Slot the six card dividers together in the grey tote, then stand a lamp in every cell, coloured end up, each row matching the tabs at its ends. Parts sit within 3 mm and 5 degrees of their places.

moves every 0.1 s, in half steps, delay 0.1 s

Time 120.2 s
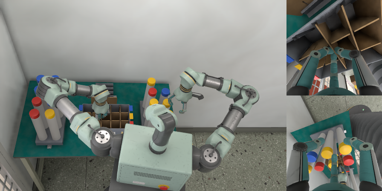C553 R582796455500600500430500429058t500463647i532518647m468519647e649743436 L478850464500600500600500508000t500510646i506495646m494495646e422757438

L500490497t500503500i503499500m498499500
L500478497t500503500i503498500m497498500
L501462499t500507500i506497500m493497500
L503440503501496501500t500505500i506497500m493497500
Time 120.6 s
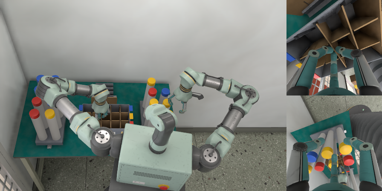C553 R582796455500600500430500429058t500463647i532518647m468519647e649743436 L478848464500600500600500508007t500513647i509494646m492494646e421756438

L503430508501486501500t500503500
L503442524500466500500i503499501
L504466541500444500500
L503490559500420500500
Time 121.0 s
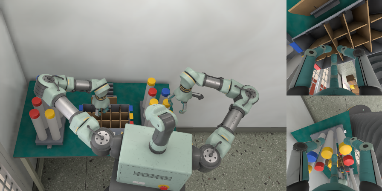C553 R582796455500600500430500429058t500463647i532518647m468519647e649743436 L478839466500600500598500519018t500518647i515491646m486491646e420751436

L505502572500404500500
L507508579500394500500e534520536
L506508580500390500500e542516540
L507508582500388500500e542520540
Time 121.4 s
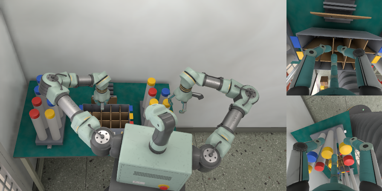C553 R582796455500600500430500429058t500463647i532518647m468519647e649743436 L479839479500600500573500568019t500518647i515491647m485491646e424754440

L506508580500390500500
L505506575500398500500
L503506565501410501500
L503506548501432501500
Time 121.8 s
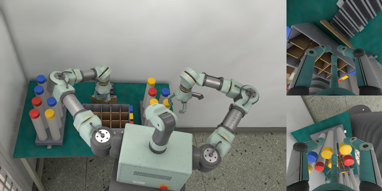C553 R582796455500600500430500429058t500463647i532518647m468519647e649742436 L480841492500600499520501598019t500518647i515491647m485491646e430757446

L503502532501454501500
L502500515500476500500
hold
hold
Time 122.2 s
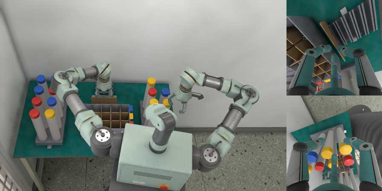C553 R582796455500600500430500429058t500463647i532518647m468519647e649742436 L480842498500600499493501600019t500518647i515491647m485491646e434759449

L503496497503500500500
hold
hold
L501498499500500500500
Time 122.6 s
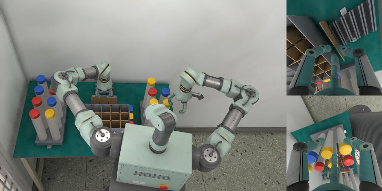C553 R582796455500600500430500429058t500463647i532518647m468519647e649742436 L480842498500600500493500600019t500518647i515491647m485491646e434759449

hold
hold
hold
L501508496
L501520496
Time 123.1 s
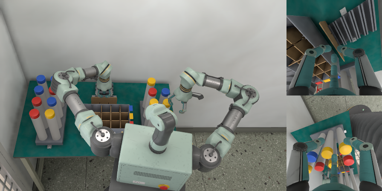C553 R582796455500600500430500429058t500463647i532518647m468519647e649742436 L480842498500600500493500600019t500518647i515491647m485491646e434759449

L501532496
L501534496
L500528497
L500518497t500496500i496502500m503502500
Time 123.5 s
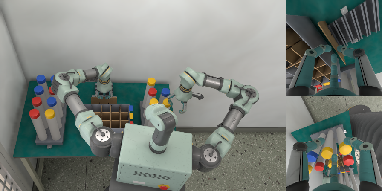C553 R582796455500600500430500429058t500463647i532518647m468519647e649742436 L480847498500600500493500600019t500518647i515491647m485491646e435762449

L500510497t500495500i495503500
Lt500495500i495503500m504502500
L501500499t500495500i495503500m504503500
Lt500495500i495503500m504503500
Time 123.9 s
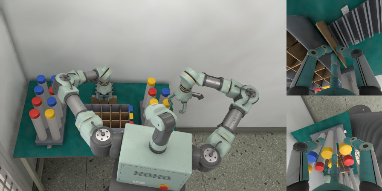C553 R582796455500600500430500429058t500463647i532518647m468519647e649742436 L480850498500600500493500600011t500513647i511493647m488493646e435764449

Lt500495500i495503499m504503500
Lt500500499i499501499m504503500
Lt500501499m505503500
Lt500497499i498502499m502501499
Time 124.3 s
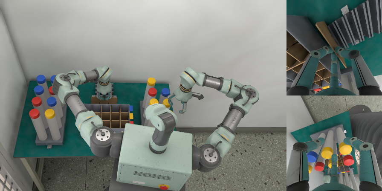C553 R582796455500600500430500429058t500463647i532518647m468519647e649742436 L480850498500600500493500600004t500510647i508495647m491495647e435764450

Lt500488495i488507493m510506492
L501494496t500481491i479512486m519512485
L500480497t500477486i474516479m525516479
L501460499
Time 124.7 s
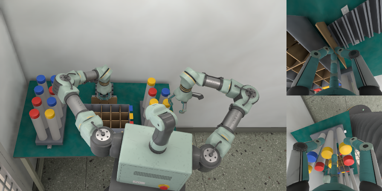C553 R582796455500600500430500429058t500463647i532518647m468519647e649742436 L480850498500600500493500600000t500509647i506495646m494495646e435764450

L501428499m524515480
L501402499
L501372499
L501358496500502500500
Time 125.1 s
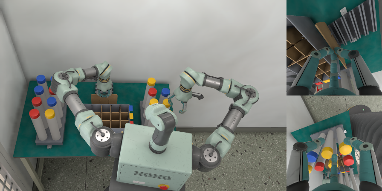C553 R582796455500600500430500429058t500463647i532518647m468519647e649742436 L480840498500600500493500600000t500508646i505495646m494495646e434759449

L496368486500512500500
L492396474499528501500
L481438453499554501500
L473474435499580501500
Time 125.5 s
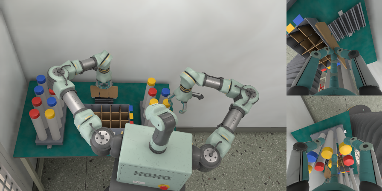C553 R582796455500600500430500429058t500463647i532518647m468519647e649742436 L479819497500600501499499600000t500508646i505495646m494495646e431747446

L466496418500600500500e451484450
L463504410500610500500
L461506406500616500500
L461508406499616501500
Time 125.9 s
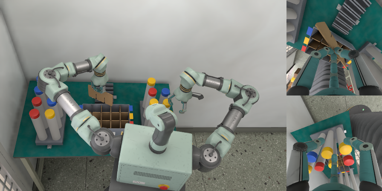C553 R582796455500600500430500429058t500463647i532518647m468519647e649743436 L474816485500600501549500587000t500508646i505495646m494495646e423743438

L463508410499612501500
L466508415499604501500
L472504432499586499500
L480502447499566499500
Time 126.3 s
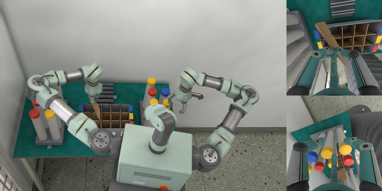C553 R582796455500600500430500429058t500463647i532518647m468519647e649743436 L467818470500600501592500540000t500508646i505495646m494495646e413744427

L488500465500542500500
L493500478500526500500
hold
hold
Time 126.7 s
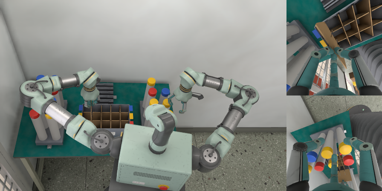C553 R582796455500600500430500429058t500463647i532518647m468519647e649743436 L464819463500600500600500509000t500508646i505495646m494495646e409745420

hold
hold
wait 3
L503506500
L503518500503500500500
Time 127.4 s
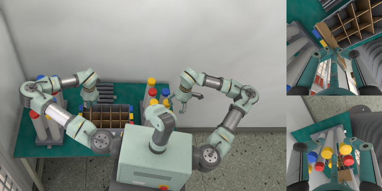C553 R582796455500600500430500429058t500463647i532518647m468519647e649743436 L464819462500600500600500507000t500508646i505495646m494495646e409745420

L503532500
L501542499503502497500
L501558499
L501570499501500499500e508522518
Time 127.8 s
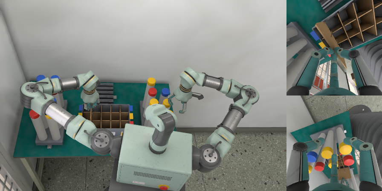C553 R582796455500600500430500429058t500463647i532518647m468519647e649743436 L464825463501600501600499507000t500508646i505495646m494495646e409747421

L503582497
L503588497
L501586496
L501578496
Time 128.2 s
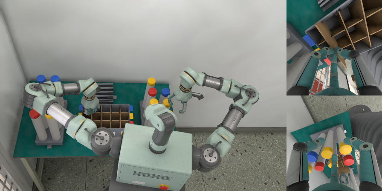C553 R582796455500600500430500429058t500463647i532518647m468519647e649742436 L464839463501600501600498507000t500508646i505495646m494495646e410752423

L500558497
L501540499
L501520499
Lt500484491i481512486m518512486
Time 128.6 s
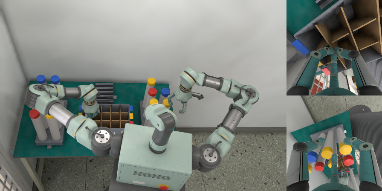C553 R582796455500600500430500429058t500463647i532518647m468519647e649742436 L464850463502600501600498507000t500508646i505496646m494495646e412757426

Lt500494497i493504496m507504496
L503496497t500501500i501500500m499500500
L503494497t500502500i502499500m498499500
L501488499t500503500i503499500m497499500
L501474499t500503499i503498499m497498499
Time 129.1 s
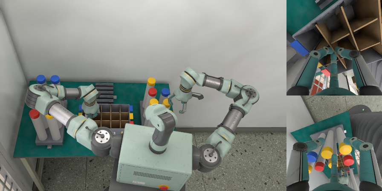C553 R582796455500600500430500429058t500463647i532518647m468519647e649742436 L464850463502600502600498507003t500510647i507494647m493494646e412757426

L501452499t500503500i504499500m497499500
L497412506500502500500t500511499i511495500m490495500
L494376516500504500500t500518500i517491501m483491501e492444482
L489346530499506501500t500521500i520489501m480489501
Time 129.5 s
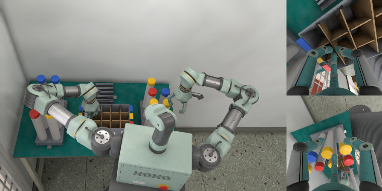C553 R582796455500600500430500429058t500463647i532518647m468519647e649742436 L464843463502600502600498507013t500516647i512492646m488492646e411755425

L485332540499508501500
L481326548499510501500
L481328551499510501500
L478350558499512501500
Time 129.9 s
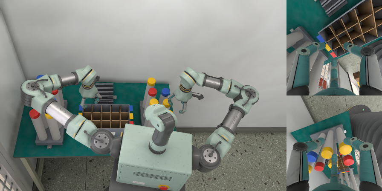C553 R582796455500600500430500429058t500463647i532518647m468519647e649743436 L461817470501600501600499503055t500536647i531482647m470482647e410744421

L475380569499514501500
L467428591499520501500
L460468607499522501500
L463496598500522503500
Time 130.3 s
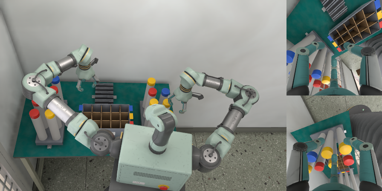C553 R582796455500600500430500429058t500463647i532518647m468519647e649743436 L457795481501600501600499495057t500537647i532481647m469481647e414734424

L471504574500516503500
L482504541
L492498515501504501500
L499498501
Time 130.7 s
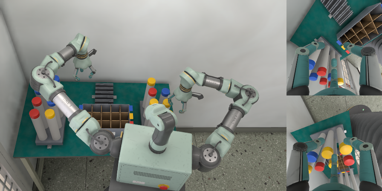C553 R582796456500600500430500429058t500463647i532518647m468519647e649743436 L451796496500600499599500485057t500537647i532481647m469481647e421732432

hold
hold
hold
hold
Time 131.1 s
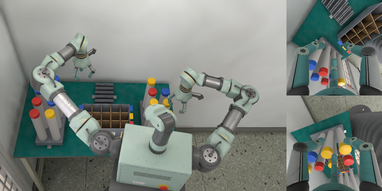C553 R582796455500600500430500429058t500463647i532518647m468519647e649743436 L451796496500600500599500484057t500537647i532481647m469481647e421732432

L503496497
hold
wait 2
B500500501
B501503511
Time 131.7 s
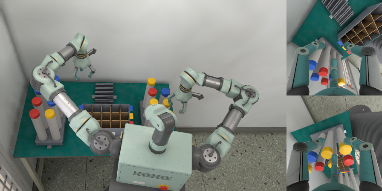C553 R582796455500600500430500429058t500463647i532518647m468519647e649743436 L451796497500600500599500484057t500537647i532481647m469481647e421732432

B502507528
B502511545
B502513556
B502514559
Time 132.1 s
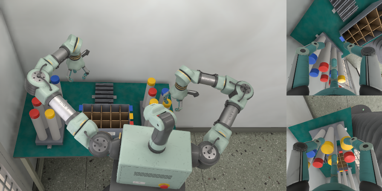C553 R574796459500600500435500424058t500463647i532518647m468519647e641743444 L440795490499600500600501491057t500537647i532481647m469481647e413732424

B502513553
B502510539
B501505521
hold
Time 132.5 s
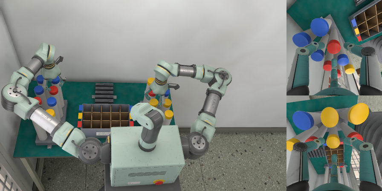C553 R550796464501600500448500415058t500463647i532518647m468519647e621743460 L413796474501600500600499507057t500537647i532481647m469481647e399732405

hold
hold
hold
hold
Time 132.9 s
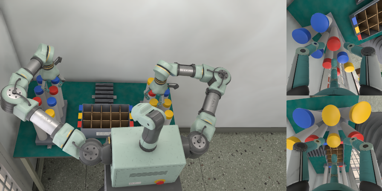C553 R551796464500600500449500414058t500463647i532518647m468519647e621743461 L414795473500600500600500507057t500537647i532481647m469481647e399732404

hold
hold
hold
hold
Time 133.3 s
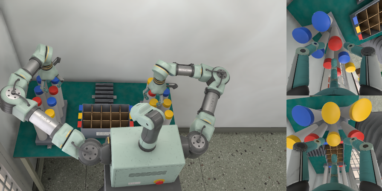C553 R550796464500600500449500414058t500463647i532518647m468519647e620743461 L412796473500600500600500508057t500537647i532481647m469481647e399732404

L507514501
L506534503
L504550501
L503552500t500496500i496503500m504503500
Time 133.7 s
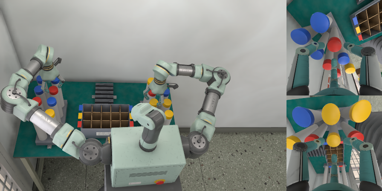C553 R550796464500600500449500414058t500463647i532518647m468519647e620743461 L413798474500600500600500508057t500537647i532481647m469481647e399733404

L504540498t500495500i495503500m505503500
L504526498t500495500i495503500m505503500
L504512498t500495500i495503500m505503500
Lt500495500i495503500m505503500
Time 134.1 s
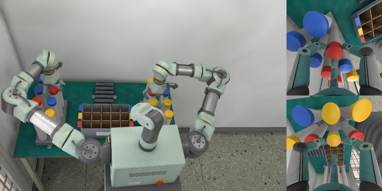C553 R550796464500600500449500414058t500463647i532518647m468519647e620743461 L413806474500600500600500508048t500532647i528484647m473484647e398737405

Lt500499500i498501499m501501499
Lt500492497i489507495m511507495
Lt500484494i479512490m521513490
L503496497t500478490i472516485m528516485
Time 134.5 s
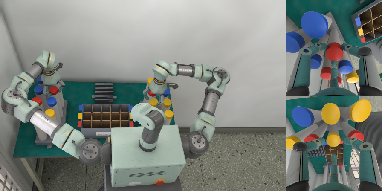C553 R550796464500600500449500414058t500463647i532518647m468519647e620743461 L414807474500600500600500508043t500530646i525485646m475485646e398738405

L503480497
L503456497t500479491i474515486
L503414497
L503376497
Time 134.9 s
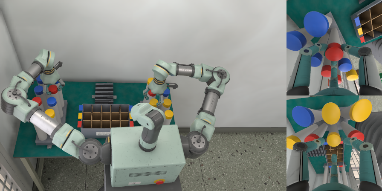C553 R550796464500600500449500414058t500463647i532518647m468519647e620743461 L413803474500600500600500508041t500529646i524486646m475485646e398737405

L506350497
L514346496
L543376491
L577414483
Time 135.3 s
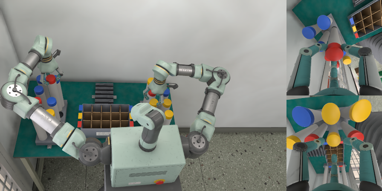C553 R550796464500600500449500414058t500463647i532518647m468519647e620743461 L414780474500600500600500508041t500529646i524486646m476485646e401726404

L617454471
L647478463
L666494453
L673500449
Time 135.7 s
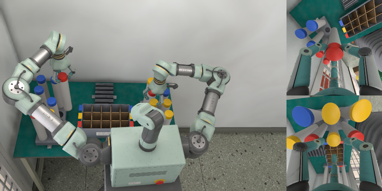C553 R550796464500600500449500414058t500463647i532518647m468519647e620743461 L434772469500600500600500508041t500529646i524486646m476485646e404720404

L674502444e541482547
L673500446
L667502443m526517486
L657504439
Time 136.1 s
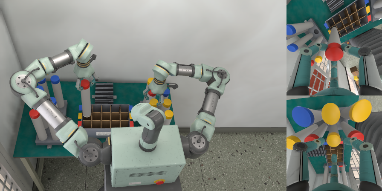C553 R550796464500600500449500414058t500463647i532518647m468519647e620743461 L462773461499600500600501508041t500529646i524486646m476485646e410717411

L632506444
L602506452
L568504467
L540502480
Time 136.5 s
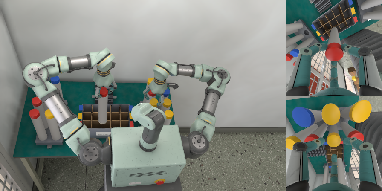C553 R551796464500600500449500414058t500463647i532518647m468519647e620743461 L484774452499600500600501508041t500529646i524486646m475485646e420714421

L518500489
hold
hold
hold
hold
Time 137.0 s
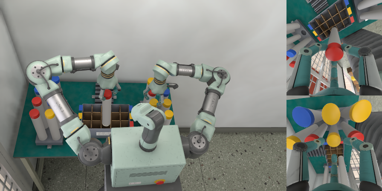C553 R550796464500600500449500414058t500463647i532518647m468519647e620743461 L487774450500600500600500508041t500529646i524486646m475485646e422714423

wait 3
R504516498 L500508497
R507534501 L498520496
R507550501 L498534496
R506552500t500504500i496497500m504498500 L500546497
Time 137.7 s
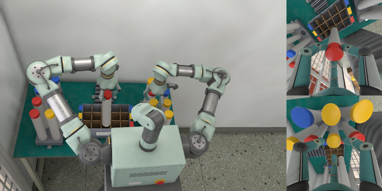C553 R551798464500600500449500414058t500463647i532518647m468519647e621744461 L487776450500600500600500508041t500529646i524486646m475485646e422715423

R503540500t500505500i495497500m504497500 L500568497
R503528497t500505500m504497500 L500588497
Rt500505500i495497500m504497500 L500604497
R500506497t500505500i495497500m504498500 L500608497
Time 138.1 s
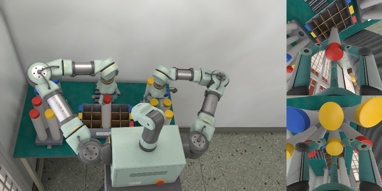C553 R552806465500600500449500414049t500468647i527516647m471516647e621749461 L487787450500600500600500508041t500529646i524486646m475485646e421721426

Rt500505500i495497500m502500500 L500588497
Rt500504499i494496498m506497498 L501564496
Rt500512495i484490492m517490493 L501538499
Rt500519492i475485486m526485487 L503524497
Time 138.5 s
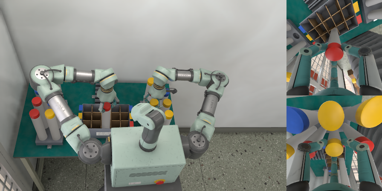C553 R551807465500600500449500414044t500471647i525515647m473516647e621750461 L487803450500600500600500508041t500529646i524486646m475485646e421731431

Rt500521491i473485485m528484486 L501514499
Rm527485486 L500508497
hold
L500500497
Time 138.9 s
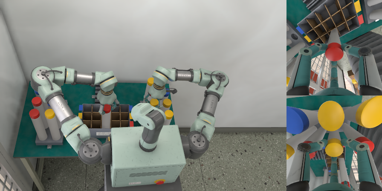C553 R551807465500600500449500414041t500472646i524514646m474514646e621750461 L487806450500600500600500508041t500529646i524486646m475485646e421733432

hold
R500494497 Lt500484494i480511490m520513490
R500478497 Lt500495499i493504498m507505498
R500456497 Lt500501500i501500500m499500500
R500414497 L500496497t500502500i502499500m498499500
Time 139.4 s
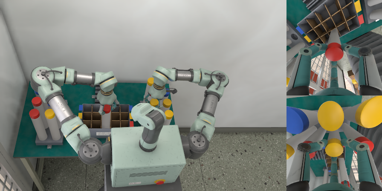C553 R551806465500600500449500414041t500472646i524514646m474514646e621750461 L487807450500600500600500508042t500529646i524485646m475485646e420733432

R500374497 L500494497t500503500i503499500m498498500
R493348499 L500480497i502499500m498499500
R482346500 L500464497e501476493
R444380506 L494444497t500501500i502499500m498499500e501462484
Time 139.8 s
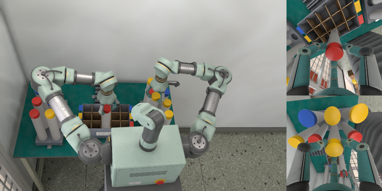C553 R551789465500600500449500414041t500472646i524514646m474514646e621738460 L487806450500600500600500508048t500533646i527484647m472484647e420733431

R404418513 L484434499t500503500i504498500m497498500
R364458523 L453446501t500503500m497498500
R339482527 L418466504
R323494526 L380486505t500501500i501499500
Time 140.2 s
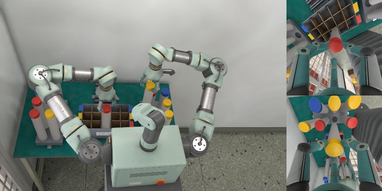C553 R538772467500600500449500414041t500472646i524514646m474514646e606726461 L484797450500600500600500507055t500535646i531483647m470482647e419727427

R318498519 L356494505t500501500
R319500512 L342498505
R322502504 L339498506
R332504486503500503500 L339498506
